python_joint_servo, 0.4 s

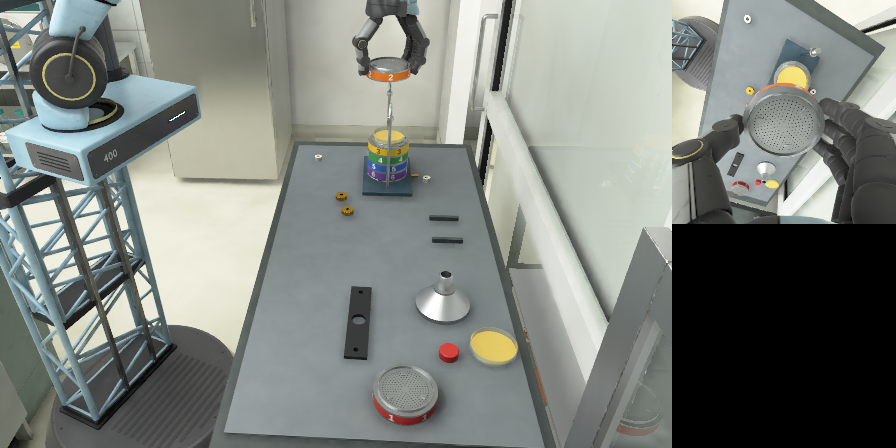R joints -47 29 -2 94 0 57 0, 546 483 333, 0 -2 -100, 71 70 -1, 100, tips 0 -63 176, 30 53 178, 0 61 178, -30 52 178. Torso joints 653. Base. Camera 1009 -757 787, -36 74 -57, 90 43 -1
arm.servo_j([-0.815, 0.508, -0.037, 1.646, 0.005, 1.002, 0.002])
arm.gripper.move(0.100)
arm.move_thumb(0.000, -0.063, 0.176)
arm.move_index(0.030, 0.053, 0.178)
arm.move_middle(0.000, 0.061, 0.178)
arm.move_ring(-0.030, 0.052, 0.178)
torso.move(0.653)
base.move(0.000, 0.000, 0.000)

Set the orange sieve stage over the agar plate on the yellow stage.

arm.servo_j([-0.846, 0.581, -0.037, 1.621, 0.011, 0.952, 0.029])
arm.gripper.move(0.085)
arm.move_thumb(0.000, -0.049, 0.176)
arm.move_index(0.030, 0.046, 0.178)
arm.move_middle(0.000, 0.049, 0.178)
arm.move_ring(-0.030, 0.047, 0.178)
